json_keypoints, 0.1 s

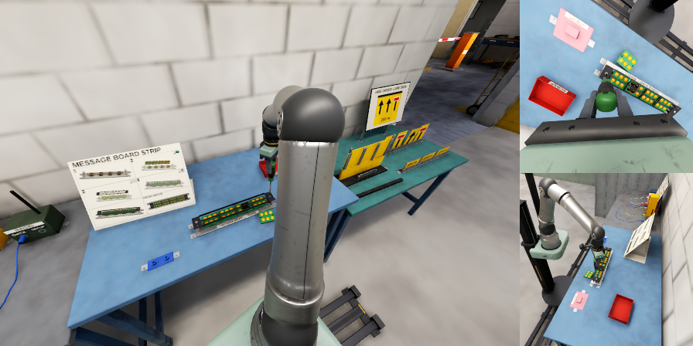R 453 -289 223, -1 0 -100, -40 91 0, 31. Base. Camera 0 101 713, 61 -44 -66, -59 -81 0
{"arm": {"points": [454.7, -288.6, 342.8, 463.8, -312.0, 222.7, 443.1, -265.4, 222.8]}, "base": [0.0, 0.0, 0.000]}

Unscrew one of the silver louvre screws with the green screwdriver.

{"arm": {"points": [454.4, -288.0, 335.8, 470.0, -301.2, 215.7, 436.9, -276.1, 215.8]}, "base": [0.1, 0.1, 0.000]}
